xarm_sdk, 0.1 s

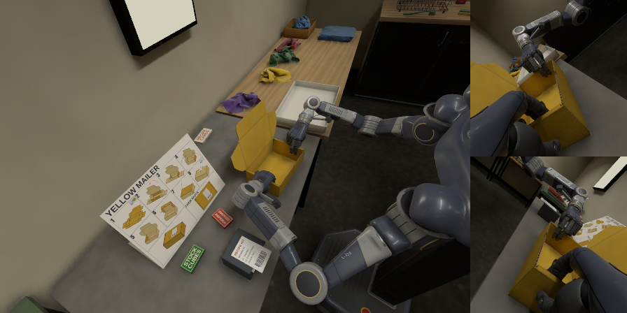R 515 -93 51, -1 32 -95, -3 95 32, 8, tips 21 37 120, 23 60 125, 6 61 124, -10 42 56, -22 41 52. L 515 160 49, 5 -32 -95, -9 94 -32, 15, tips 15 -33 125, 24 -63 126, 7 -64 126, -10 -40 66, -22 -40 59. Base. Camera 250 651 834, 46 -52 -72, -80 -59 -8
right.set_servo_cartesian([515.1, -92.6, 51.3, 161.3, 0.1, -178.3])
right.set_gripper_position(74)
right.move_thumb(20.6, 36.9, 120.3)
right.move_index(23.0, 59.8, 125.5)
right.move_middle(5.7, 60.5, 123.9)
right.move_ring(-9.7, 41.8, 56.3)
right.move_little(-21.8, 40.9, 51.7)
left.set_servo_cartesian([515.2, 160.4, 48.8, -161.1, 1.2, -174.1])
left.set_gripper_position(136)
left.move_thumb(14.7, -32.8, 124.9)
left.move_index(24.5, -62.6, 125.8)
left.move_middle(6.6, -63.7, 126.3)
left.move_ring(-10.1, -40.2, 66.3)
left.move_little(-21.9, -39.6, 59.1)
base.move(0.0, 0.0, 0.0)

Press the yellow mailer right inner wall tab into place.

right.set_servo_cartesian([515.3, -95.9, 40.3, 160.0, -0.4, -178.3])
right.set_gripper_position(0)
right.move_thumb(14.6, 47.9, 116.3)
right.move_index(20.0, 39.8, 117.5)
right.move_middle(5.7, 51.5, 119.9)
right.move_ring(-10.7, 42.8, 55.3)
right.move_little(-21.3, 40.8, 52.0)
left.set_servo_cartesian([514.4, 159.9, 33.5, -162.9, -1.0, -174.7])
left.set_gripper_position(0)
left.move_thumb(14.5, -32.9, 124.9)
left.move_index(23.6, -56.7, 124.8)
left.move_middle(6.0, -53.7, 122.2)
left.move_ring(-10.2, -42.0, 71.0)
left.move_little(-21.6, -39.5, 59.2)
